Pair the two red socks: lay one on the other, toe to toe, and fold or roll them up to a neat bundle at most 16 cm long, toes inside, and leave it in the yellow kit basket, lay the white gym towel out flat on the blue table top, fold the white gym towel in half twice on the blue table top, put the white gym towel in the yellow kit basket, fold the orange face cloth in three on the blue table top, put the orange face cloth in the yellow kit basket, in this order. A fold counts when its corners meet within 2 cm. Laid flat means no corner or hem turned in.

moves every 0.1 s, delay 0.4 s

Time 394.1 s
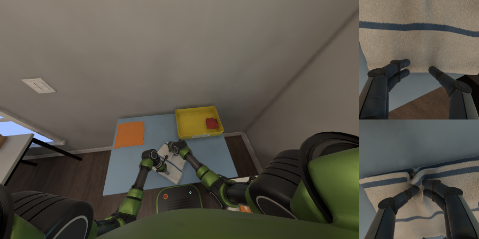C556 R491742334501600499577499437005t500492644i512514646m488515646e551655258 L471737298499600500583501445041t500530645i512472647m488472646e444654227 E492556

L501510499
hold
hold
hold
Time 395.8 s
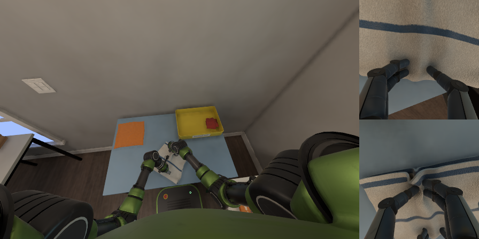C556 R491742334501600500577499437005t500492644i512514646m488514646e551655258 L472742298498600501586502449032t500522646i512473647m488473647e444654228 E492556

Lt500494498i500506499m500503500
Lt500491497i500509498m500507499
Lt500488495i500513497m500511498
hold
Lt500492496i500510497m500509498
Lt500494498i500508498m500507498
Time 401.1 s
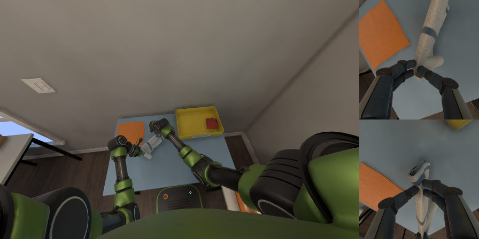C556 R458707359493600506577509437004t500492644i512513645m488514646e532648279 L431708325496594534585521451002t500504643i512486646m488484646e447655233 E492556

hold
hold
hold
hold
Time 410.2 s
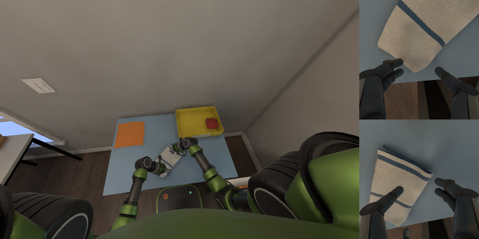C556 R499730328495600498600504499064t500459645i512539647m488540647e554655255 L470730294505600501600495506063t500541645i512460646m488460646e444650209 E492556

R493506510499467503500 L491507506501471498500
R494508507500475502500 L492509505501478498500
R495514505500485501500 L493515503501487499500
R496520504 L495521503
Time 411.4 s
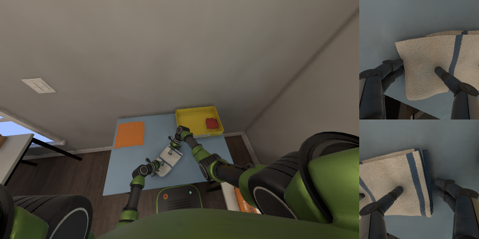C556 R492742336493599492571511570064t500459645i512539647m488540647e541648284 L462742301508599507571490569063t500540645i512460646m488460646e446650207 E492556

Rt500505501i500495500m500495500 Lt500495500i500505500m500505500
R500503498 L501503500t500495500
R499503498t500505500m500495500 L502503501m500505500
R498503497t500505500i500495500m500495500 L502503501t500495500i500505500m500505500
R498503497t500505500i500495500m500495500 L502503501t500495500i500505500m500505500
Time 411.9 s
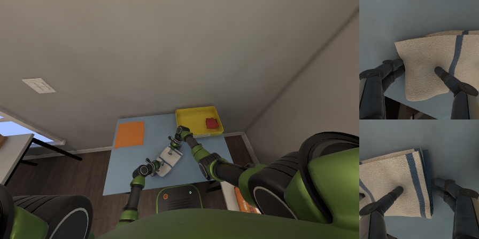C556 R492742337492599492570511570063t500459645i512539647m488539647e540648285 L462742301507599508571489569063t500540645i512460647m488461646e446650208 E492556

R498503497t500505500i500495500m500495500 L502503501t500495500i500505500m500505500
R498503497t500505500i500495500m500495500 L502503501i500505500m500505500
R498503497t500505500i500495500m500495500 L502503501t500496501i500505500m500505500
R498503497t500505500i500495500m500495500 L502503501t500496501i500505500m500505500
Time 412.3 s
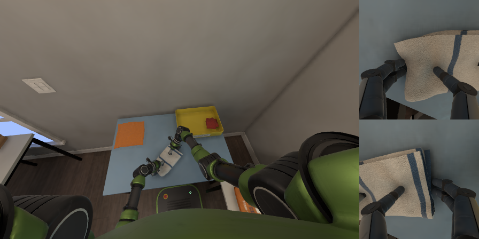C556 R491742337492599492570511570055t500462645i512534647m488534647e540648285 L462742302508599508571489570055t500537645i512464646m488466647e445650208 E492556

R498503497i500495500m500495500 L502503501t500496501i500505500m500505500
R498503497t500504501i500495500m500495500 L502503501t500495500i500505500m500505500
R498503497t500504501i500495500m500495500 L502503501t500495500i500505500m500505500
R498503497t500504501i500494500m500494500 L502504501t500495500i500505500m500505500
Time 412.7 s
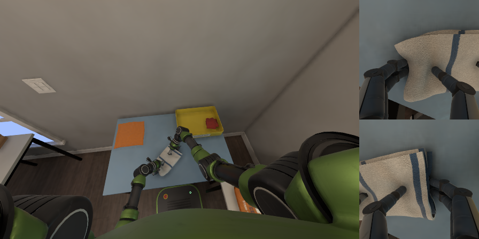C556 R491742336492599492570512570046t500466645i512529647m488529647e540648284 L463742302508599508571489569046t500533645i512469647m488472647e445650209 E492556

R498504497t500505501i500494500m500494500 L502504501i500505500m500505500
R498504497t500505500i500494500m500494500 L502504501t500496501i500505500m500505500
R498504497t500505500i500494499m500494499 Lt500496501i500505500m500505500
R498504497t500499500i500494499m500494499 L502504500t500496501i500505500m500506500
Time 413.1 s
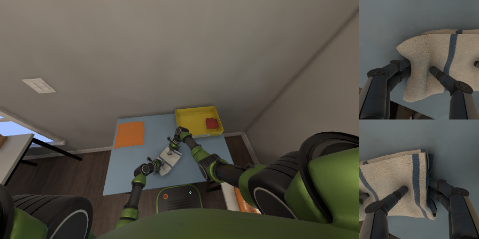C556 R490742335492599492570511570038t500469645i512524647m488524647e540649284 L464742303508599508571489569037t500529645i512474647m488477647e444650209 E492556

R498504497t500499500i500494499m500494499 L502503501t500500501i500506500m500506500
R498503497i500494500m500495500 L502503501t500501500m500506499
R498502497i500495500m500495500 L502503501i500507499m500507499
R498502497i500494500m500495500 L502502501i500507499m500507499
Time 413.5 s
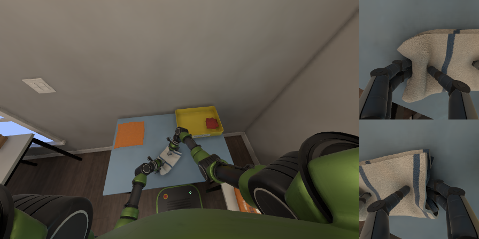C556 R489742334492599492570511570027t500474645i512518647m488518647e540649283 L464742304508599508571489569028t500525645i512478647m488482647e444651210 E492556

Ri500493499m500495500 Li500507499m500507499
R499502497i500493499m500494500 Li500506499m500507499
Ri500493499m500494500 Li500507499m500507499
Ri500493499m500494499 Lm500507499
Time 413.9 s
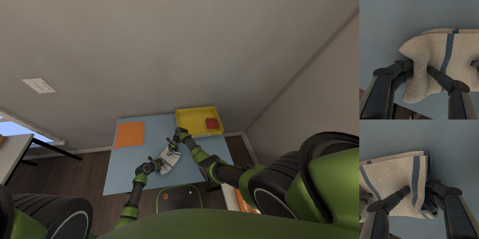C556 R489742334492599492570511570023t500474644i512515647m488514647e540649282 L465742304508599508571489570024t500524645i512481647m488485647e444651211 E492556

R500502498i500493499m500493499 Li500507499m500503499
Ri500493499m500493499 Li500507499m500502499
Ri500494499m500493499 Li500507499
Ri500494500m500493499 Li500503499m500504499
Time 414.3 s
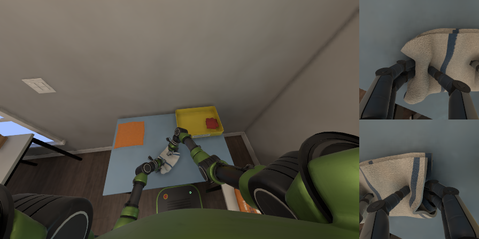C556 R488742334492599493571511570019t500474644i512510647m488509648e540649282 L465742304507599507571490570022t500526645i512484647m488488648e444651211 E492556

Rt500501500i500498499m500496498 Lt500495499i500507497m500508497
Rt500507499i500495497m500492496 Lt500490497i500510495m500512495
R500501497t500513497i500491495m500489494 L501501499t500487497i500513495m500513495
R500493497t500514496m500488494 L500493499t500488497
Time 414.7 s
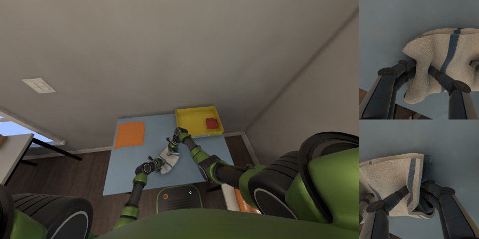C556 R488742334492599493571511570015t500472645i512504647m488505648e540649282 L465742304507599507571490570021t500526645i512486648m488488648e444651211 E492556

R501482498t500513497 L500482499i500510496
R501469498 L500469499
R500459499 L500459499t500489497
R500456498i500492496 L501456499500500500500
R500457499 L501458499
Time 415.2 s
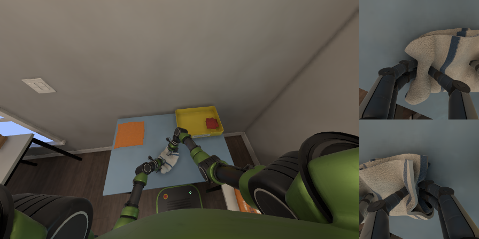C556 R488741333492599493571511570011t500475644i512502646m488503646e540649281 L465741304507599507571490570015t500524644i512490646m488493646e444651210 E492556

R501470499 L501470499
R500484500 L500483499
R501495499
hold
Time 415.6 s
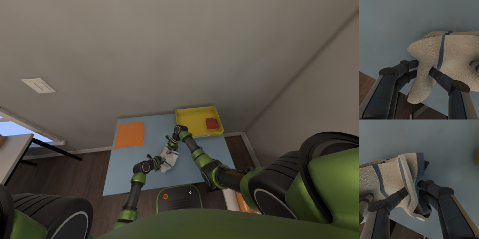C556 R488729333492599493571510570009t500476644i512502646m488503646e543651275 L465729304507599507571490569014t500524644i512491646m488494646e443649206 E492556

hold
hold
hold
R508491506504503499500 L506491509502502502500
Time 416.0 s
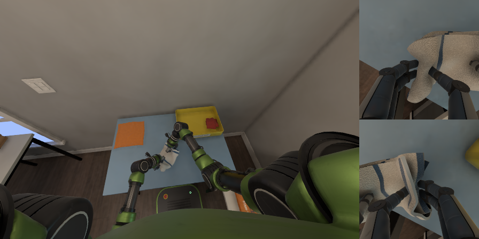C556 R488722333493599493571510570009t500476644i512502646m488503646e544652274 L465722304507599507571490570014t500524644i512491646m488494646e443649204 E492556

R516481513508506499500 L512481519504505504500
R525471521512509498500 L519470529506508506500
R531466525514510498500 L523466535506509507500
R535466529514511498500 L526466540507510507500
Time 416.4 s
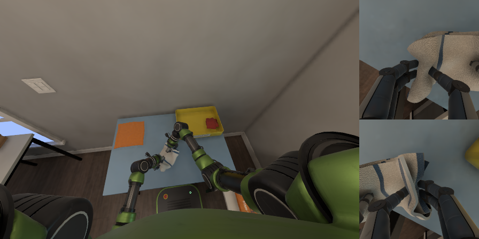C556 R489722333493599493571510570009t500476644i512502646m488503646e544652274 L465722304507600507571490570014t500524644i512491646m488494646e443649204 E492556

R538470532514512498500 L529470544507511506500
R541479537511512500500i500491496 L533478549506512505500
R545487541508512501500 L536486554505512505500
R547493543505512502500 L538493557505512504500
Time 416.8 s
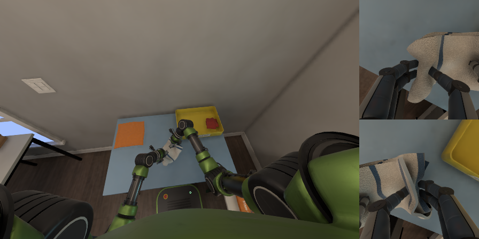C556 R497712341495600507578500563009t500476644i512502646m488503646e547653269 L471712315501599513578491562014t500524644i512491646m488494646e441651210 E492556

R548496544505512503500 L539496558505512504500
R547498544505512503500 L539497558505512503500
R547498543505512503500m500490496 L540497558505512503500
R547498543505512503500 L539497558505512503500
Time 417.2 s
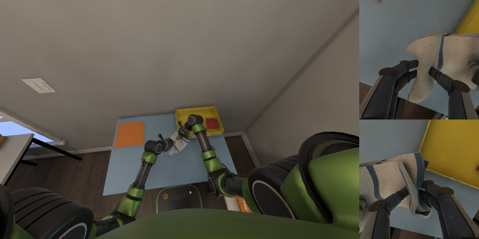C556 R511705354496598520586493551008t500476644i512502646m488502646e550653268 L483705332497598520586493551014t500524644i512491646m488494646e442654227 E492556

R547498543505512503500 L539497557505512503500
R547498544505512503500t500511497m500490495 L539497558505512504500
R546498544504512503500 L538498557504512503500
R542503540503511503500 L535503553505511503500t500489497
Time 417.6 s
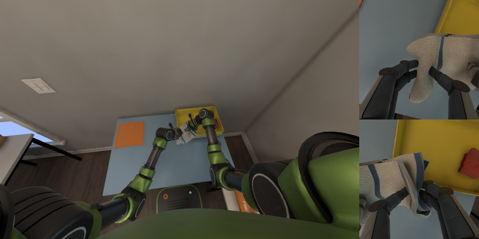C556 R528705369495597525592494538008t500476644i512502646m488502646e553652274 L496705352496597526592494538014t500524644i512491646m488494646e449654248 E492556

R537509535501510502500i500491496 L530510546505510503500
R529518528496508501500 L524519536506508503500
R522525522492506500500 L518526527507506502500
R515529516489505499500 L513530519507504502500
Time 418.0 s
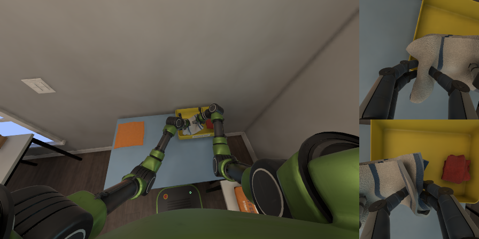C556 R545705386495595531597497523008t500477644i512502646m488501646e558648287 L511704375495595532597497523014t500524644i512491646m488494646e461646274 E492556

R510528511489504499500 L508530514506503502500
R506519506 L504521508504502501500
hold
hold
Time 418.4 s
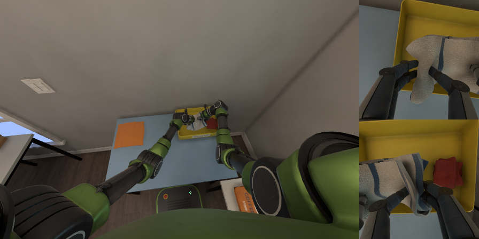C556 R554711394496597525599500516007t500477644i512501646m488501646e560643296 L518711385495593538599499515014t500524644i512491646m488494646e467639284 E492556

hold
hold
hold
hold
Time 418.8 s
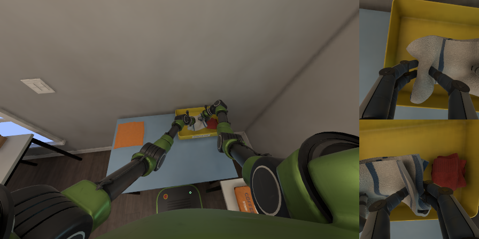C556 R556718396497598517599500513007t500477644i512501646m488501646e563636307 L520718388495591541599500513014t500524645i512491646m488494646e471633290 E492556

hold
R498498499 L498498499
L497498498
hold
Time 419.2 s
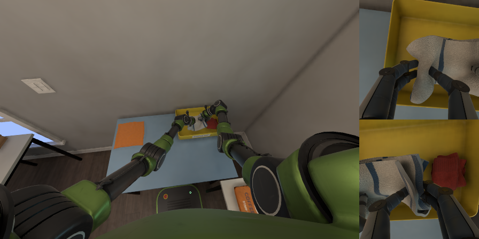C556 R556718397497598518599500513007t500477644i512501646m488501646e563636307 L520718389495591542599500513014t500524645i512491646m488494646e471633291 E492556

hold
hold
hold
R500501499 L499501499
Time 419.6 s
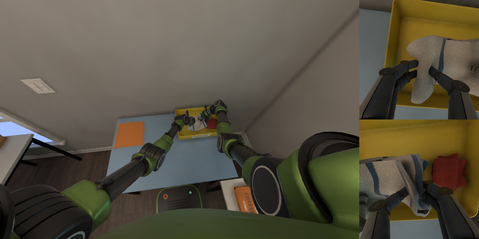C556 R556718397497598518599500513007t500477644i512501646m488501646e563636307 L520718389495591542599500513014t500524645i512491646m488494646e471634290 E492556

R499507498e500505504 L499507499e501505503
R499516498e500513504 L499516498e501514503
R499525499e500520505 L499525498500501501500e502520504
R499530499e501521507 L499530499e503521506
R500529499e500522506 L500529499e503522505
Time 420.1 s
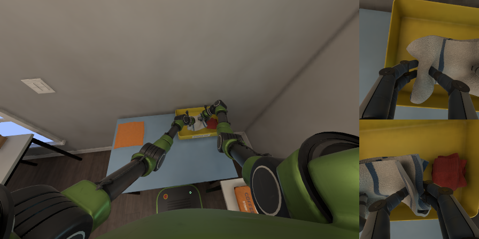C556 R556718397497598518599500513007t500477644i512501646m488501646e563636307 L520718389495591542599500513014t500524645i512491646m488494646e471634291 E492556

R500526499e500523504 L499526499e501524503
R500521499e500525502 L499521498e499527499
R499514498e500523500 L499514498e498525497
hold
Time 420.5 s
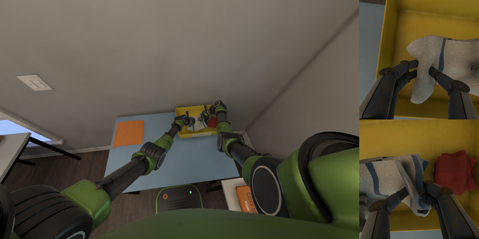C556 R556720396497598517599500513007t500477644i512501646m488501646e563635308 L520720389494591542599500513014t500524645i512491646m488494646e471632292 E492556

hold
hold
hold
hold
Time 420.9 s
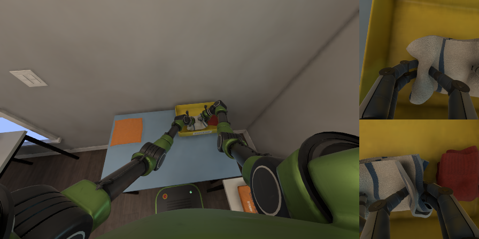C556 R556718396497598518599500513007t500477644i512501646m488501646e563635307 L520718389494591542599500513014t500524645i512491646m488494646e471632291 E492556

hold
R497502498 L496502498
R494505497 L494505497500500499500
R492507496 L491508496
R492507496 L491508496
